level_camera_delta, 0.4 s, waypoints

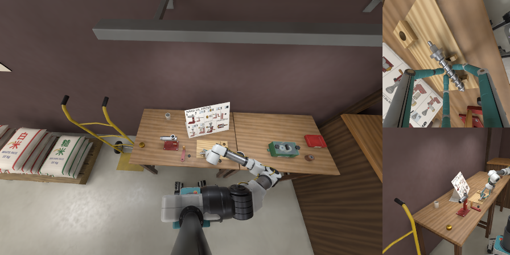R 149 1111 363, 2 90 44, -88 22 -41, 20, tips 0 -12 196, 24 11 201, -9 5 196. Base. Camera 1166, 0 87 48, 100 0 0

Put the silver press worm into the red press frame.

R471413542500500500481t500512495i466483486m517491492
